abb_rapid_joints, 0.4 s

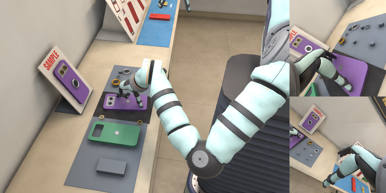R joints 122 52 -82 127 -132 102 -109, 406 -34 272, 0 0 -100, 100 0 0, 81, tips 13 -10 103, 18 89 104, 3 89 105. L joints 28 45 -25 118 58 -93 64, 487 212 18, 0 -1 -100, -98 17 0, 61, tips 12 11 103, 13 -89 104, 5 -36 62. Torso joints 230. Camera 209 797 660, 25 -67 -70, -94 -35 0
T_ROB_R: MoveAbsJ [122.0,52.0,-82.1,127.0,-131.8,102.1,-108.6], vmax, fine, tool0;
T_ROB_R: g_MoveTo 80.6;
T_ROB_R: Set_thumb [12.6,-10.3,103.3];
T_ROB_R: Set_index [17.8,89.0,104.3];
T_ROB_R: Set_middle [3.4,89.5,105.3];
T_ROB_L: MoveAbsJ [28.0,44.6,-24.9,117.5,58.0,-92.9,63.6], vmax, fine, tool0;
T_ROB_L: g_MoveTo 61.3;
T_ROB_L: Set_thumb [12.2,11.0,102.7];
T_ROB_L: Set_index [12.6,-89.4,103.6];
T_ROB_L: Set_middle [5.4,-36.3,62.2];
Set_torso [230.5];

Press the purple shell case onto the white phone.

T_ROB_R: Set_thumb [12.6,-10.2,103.3];
T_ROB_L: MoveAbsJ [29.0,45.2,-24.6,118.4,60.2,-95.0,64.6], vmax, fine, tool0;
T_ROB_L: g_MoveTo 60.6;
T_ROB_L: Set_thumb [12.4,10.8,103.7];
T_ROB_L: Set_index [12.6,-88.5,104.0];
T_ROB_L: Set_middle [5.4,-36.4,62.3];
